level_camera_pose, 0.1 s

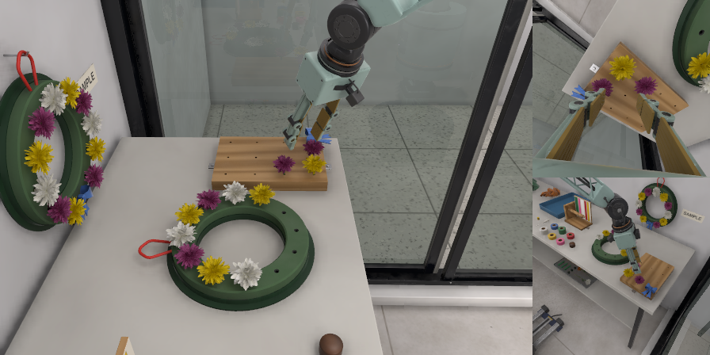R 91 555 903, -21 92 32, -85 -2 -52, 69. Base. Camera 655, 0 61 80, 100 1 0
R523639476479592532415498448069 B500500500

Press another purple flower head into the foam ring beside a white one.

R528641483481592534413500451069
